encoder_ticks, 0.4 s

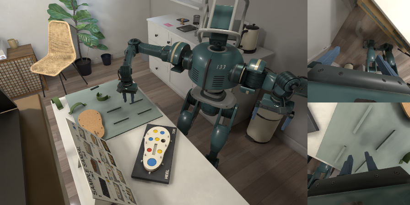R joints 58 91 -61 123 88 -86 8, 332 -400 104, 1 0 -100, 40 -92 1, 36. L joints 105 90 -72 135 114 -112 49, 258 343 252, 0 0 -100, 0 -100 0, 110. Torso joints 352. Base. Camera 1044 278 876, -64 -44 -63, -55 83 -2
2703,3086,1354,3443,3054,1065,2142,36,3238,3075,1230,3582,3346,769,2611,110,352,0,0,2048

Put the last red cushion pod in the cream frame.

2700,3288,1261,3421,3110,1187,1933,36,3238,3075,1230,3583,3345,769,2611,110,352,0,0,2048
